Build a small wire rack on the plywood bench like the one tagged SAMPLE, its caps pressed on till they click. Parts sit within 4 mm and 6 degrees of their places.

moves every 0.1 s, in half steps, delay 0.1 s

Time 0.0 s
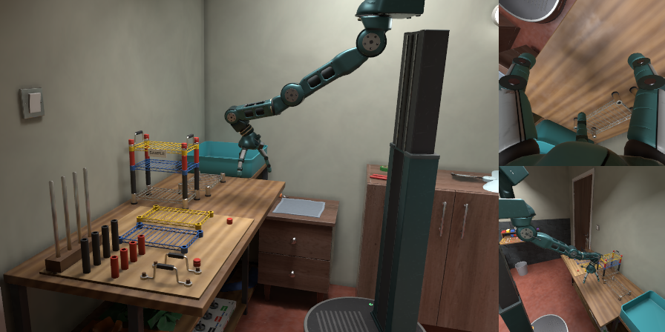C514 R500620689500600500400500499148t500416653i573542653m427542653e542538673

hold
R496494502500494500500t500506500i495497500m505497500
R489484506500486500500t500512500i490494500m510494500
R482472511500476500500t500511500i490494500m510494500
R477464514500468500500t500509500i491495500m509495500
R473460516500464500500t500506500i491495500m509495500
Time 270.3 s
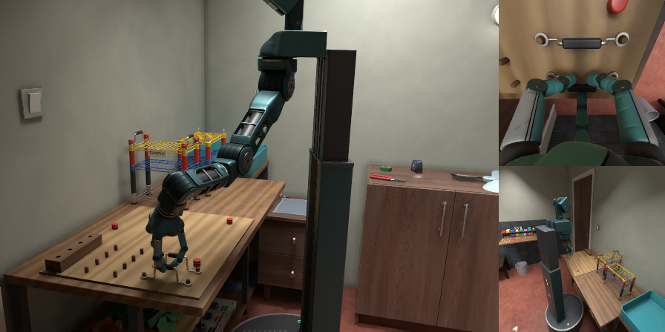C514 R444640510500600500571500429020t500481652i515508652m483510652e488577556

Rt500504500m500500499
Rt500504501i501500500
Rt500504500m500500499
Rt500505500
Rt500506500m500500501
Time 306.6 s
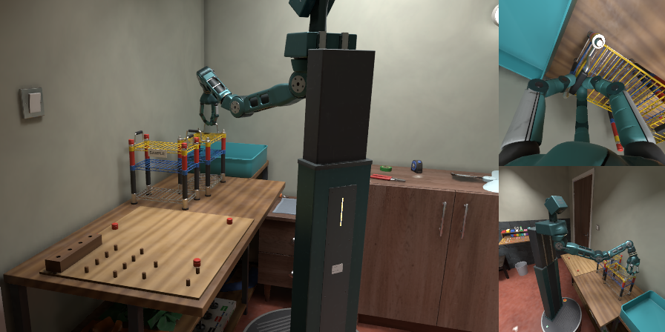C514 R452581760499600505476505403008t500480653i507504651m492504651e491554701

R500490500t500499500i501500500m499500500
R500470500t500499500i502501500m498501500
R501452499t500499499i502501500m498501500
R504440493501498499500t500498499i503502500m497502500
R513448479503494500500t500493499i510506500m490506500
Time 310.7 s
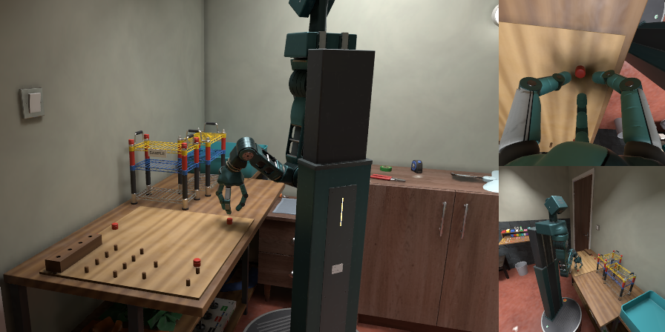C514 R483638616500600500577500436039t500472652i524514652m476514652e542611640

R497536503t500505500i496498500m504498500
R499546504
R499542504t500505500i496498500m504498500
R499528501t500505500i496498500m504498500
R500512500t500505500i496498500m504498500
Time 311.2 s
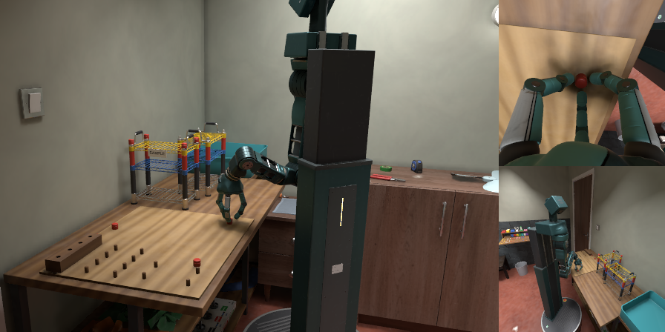C514 R482647617500600500577500436029t500477652i520512652m480511652e545612642

R501504499t500505500i496498500m504498500
Rt500505500i496498500m504498500
R500500500t500505500i496498500m504498500
Rt500499500i496498500m499500500
Rt500508496i491495495m510494495
Rt500523487i473485481m528484481
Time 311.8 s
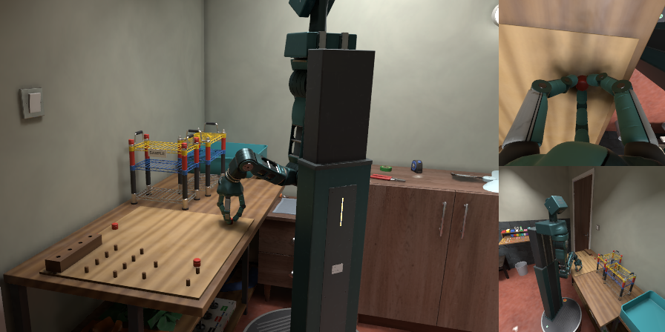C514 R482647616500600500577500437019t500483653i515509653m484509653e546612642

R500496500t500529482i467481473m535480473
R500476500
R499452504t500526483i469482475
R497434519500504500500
R495428539500506500500
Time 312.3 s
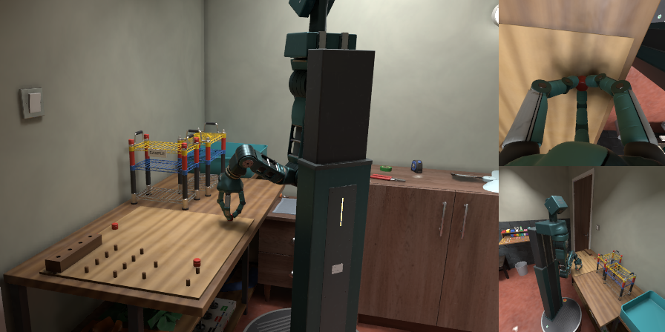C514 R482643617500600500577500436015t500485651i513508651m485509652e544612641

R493434566500510500500t500527482i467481472m535480470
R488444589500514500500t500531479i464479467m538478465
R488454604500518500500t500534476i461478462m541476460
R490464608501518499500t500535474i460477459m542475457
R488470610503516500500i460477460
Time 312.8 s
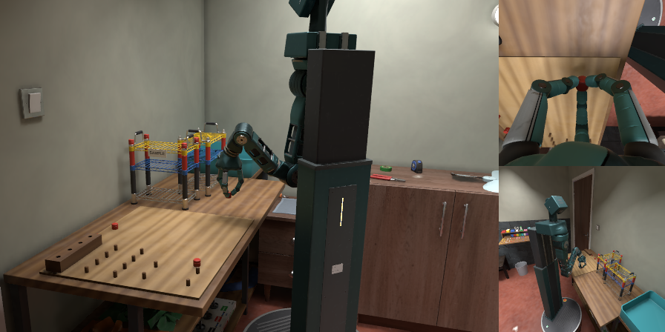C514 R480627635499600499570500429014t500486651i513508651m485508652e539611642

R488472610503516500500
R488472610503518500500
R490472611503518500500
R490472611501518501500
R490470611501516501500
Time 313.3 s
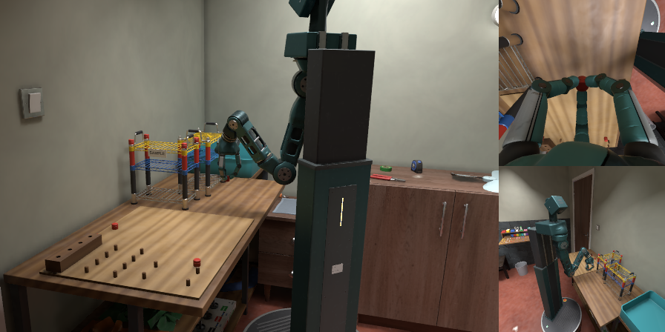C514 R477619663500600500558500419014t500486651i513507651m485508652e532610647

R491470610503516500500
R493468611503516500500
R495466608503516500500
R498464608503518503500
R499460606503518503500
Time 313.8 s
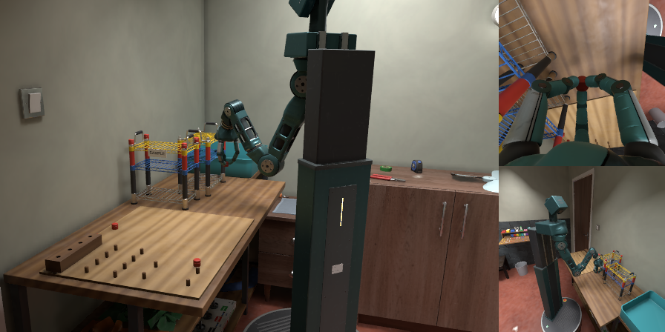C514 R474611692500600500546500411014t500486651i513507651m485508652e520605660

R499456606501518501500t500530479i464480468m539477464
R501452605503518500500t500527483i467482474m535479470
R502450603503520500500i468483474m535479471
R500444599501520501500t500525484i469484476m533480473
R497440597501522501500i469484476
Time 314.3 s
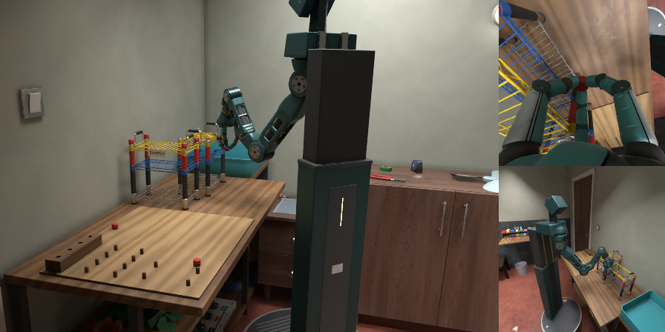C514 R474599720499600501530502405014t500486651i513508651m485509652e511595678

R490440596500522500500t499529481i465481471m537478467
R483442595500524500500t499527483i467483474m535479470
R473450594499524499500i467483474m535479470
R467460588499522499500t499530479i464481468m538477464
R469472571500518500500t499533476i461479463m541475459
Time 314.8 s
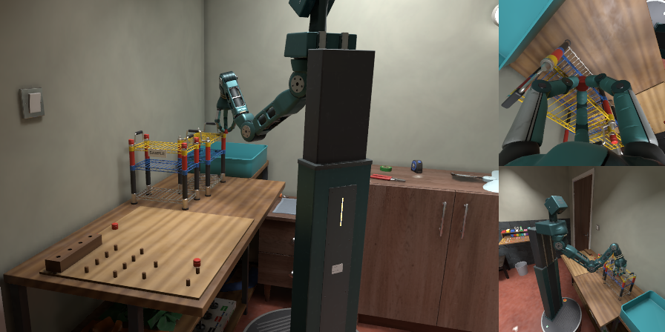C514 R471584745500600500510500400014t500486651i513508651m485509652e503576696

R475484550501512501500t499535474i459478460m542475456
R485494526i460478460m542475456
Rt499533476i461479464m541476459
Rt499528482i466482472m536478468
Rt499525485i469484477m533480473
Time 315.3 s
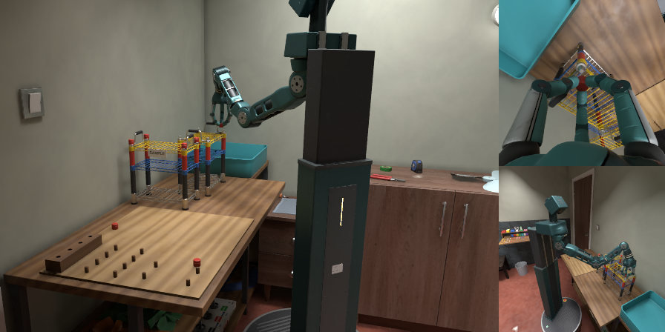C514 R465580757500600500501500400014t500486651i513507651m485508652e499566702

Rt499525484i469484476m533480472
Rt499525484i469484476m533480472
Rt499525484i469484476m533480472
Rt499525484i469484476m533480472
Rt499525484i469484476m533480472
Rt499525484i469484476m533480472
Rt499525484i469484476m533480472
R507504504t499525484i469484476m533479472
R513508509t499525484i469485476m533479472
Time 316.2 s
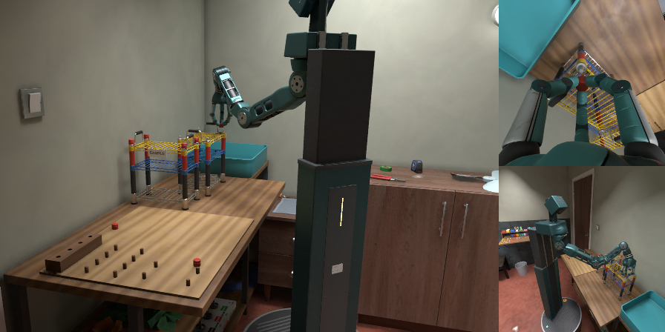C514 R466581757500600500501500400014t500485651i513508651m485509652e500566702

R515508510t499525484i469485476m533479472
R510506509t499525484i469485476m533479472
R504510504t499525484i469485476m533479472
R501514501t499525485i469485477m533479472
R501516499t499525485i469485477m533479472
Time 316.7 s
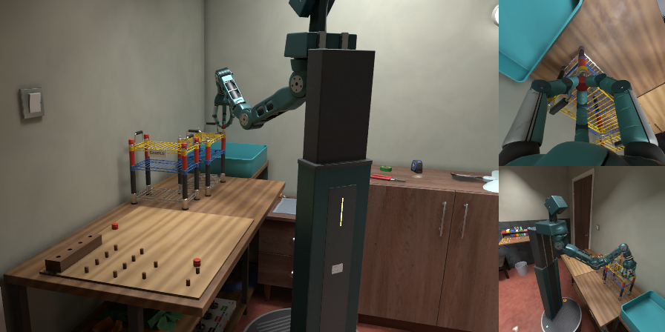C514 R468583759500600500501500400014t500485651i513508651m485509652e501567703

R500514500t499525485i469485477m533479472
R500508500t499525485i469485477m533479472
Rt499525485i469485477m533479472
Rt499525485i469485477m533479472
Rt499525485i469485477m533479472
R500502500t499525485i469485477m533479472
R500510500t499525484i469485476m533479471
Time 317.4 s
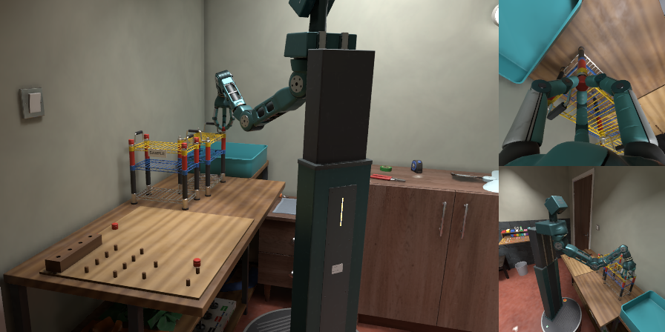C514 R468585759500600500501500400015t500485651i513508651m485508652e502569702

R500518503t499525484i469485477m533479471
R500524503t499525484i469485477m533479471
R500532500t499529481i465483472m537477467
R500538500497500497500t499532478i462481467m539476462
R499542501t500535474i460477459m542476459
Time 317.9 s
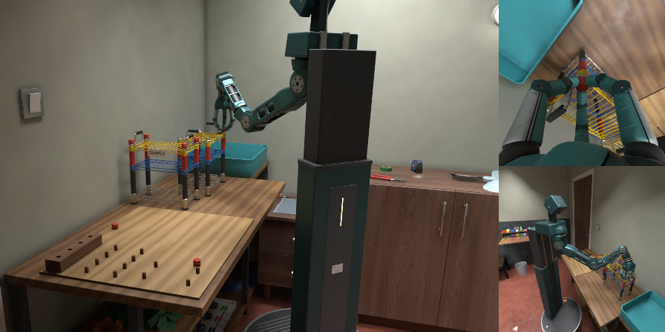C514 R468587759499600502501502400014t500486651i513508651m485508651e503570702

R499542501
Ri460477460
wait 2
R497518500t500519489i476486484m525486484
R497500500t500500501i499500500m501500500
R497496503t500499500i501500500m500500501
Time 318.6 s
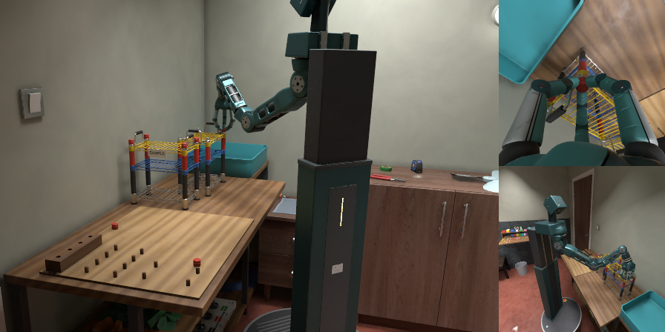C514 R468587759499600501501501400014t500486651i513507650m485509651e502570702

Rt500499500m499500500
Rt500499499i500500499m499500499
R503494497t500498499i501500499m499501499
R500476500t500491500i508504500m493504500
R499458499t500489501i509505501m492505501
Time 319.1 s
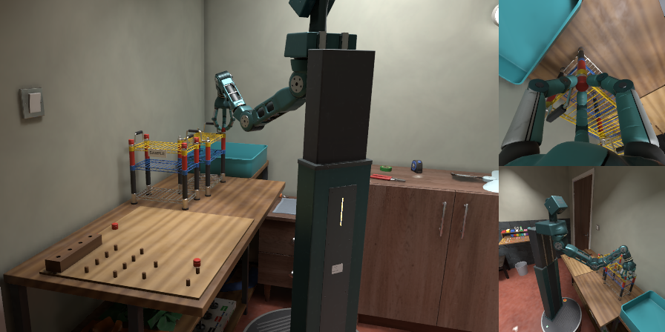C514 R468586759500600500501500400021t500482651i515509651m482510651e502569702

R501452487501498501500t500492501m494503501
R505458470501494501500
R508480443503486503500
R511506419504480504500
R510534404506476505500
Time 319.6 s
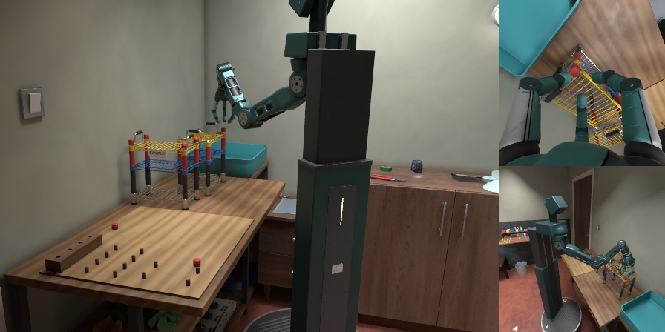C514 R469576753499600501506501400039t500472652i524514652m476514652e500568702

R508548400506476505500
R508558398506476505500
R507558396503476505500
R505556395503476505500
R504552396502476504500
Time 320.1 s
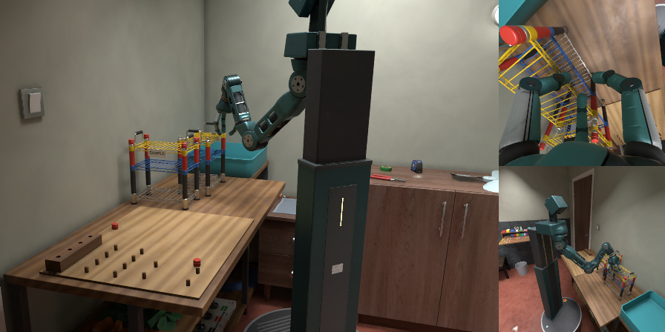C514 R471588727492599507526508404039t500472652i524514652m476514652e506589684

R502546395500476503500
R499540392501476501500
R499534390501474501500
R496530390501472499500
R492528389500470497500
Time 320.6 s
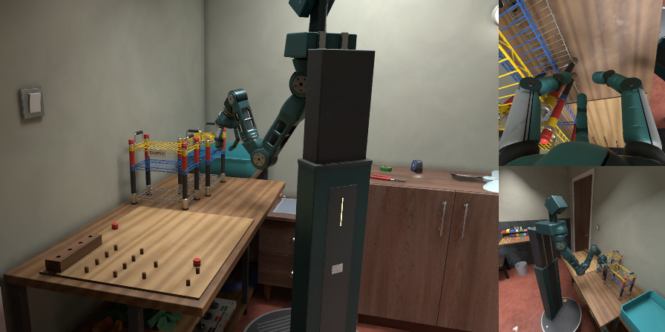C514 R472599699488599507547512412039t500472652i524514652m476514652e515602665

R486526389500470494500
R482524391499468492500
R479522391499466492500
R481522389499466492500
R485520388497466492500
